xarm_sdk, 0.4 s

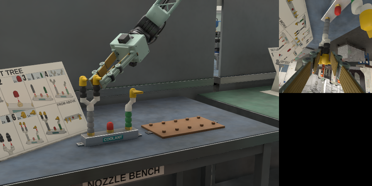R 510 948 1027, -38 78 -50, -90 -44 0, 35. Base. Camera -731 1467 1263, 86 -47 -21, -48 -88 1
arm.set_servo_cartesian([509.8, 947.9, 1027.1, -179.5, 60.0, -63.5])
arm.set_gripper_position(169)
base.move(0.0, 0.0, 0.0)

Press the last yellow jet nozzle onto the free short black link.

arm.set_servo_cartesian([511.0, 943.8, 1028.5, -179.6, 60.2, -63.6])
base.move(0.0, 0.1, 0.0)
